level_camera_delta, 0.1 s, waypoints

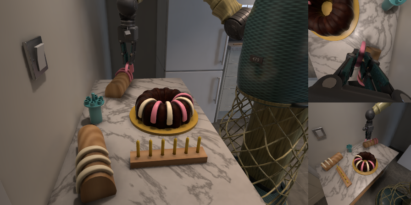R -115 258 930, -2 100 1, -98 -2 20, 18. Base. Camera 462, 1 46 89, 100 -2 0

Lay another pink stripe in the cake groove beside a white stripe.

R513500469500463499496 B500500500
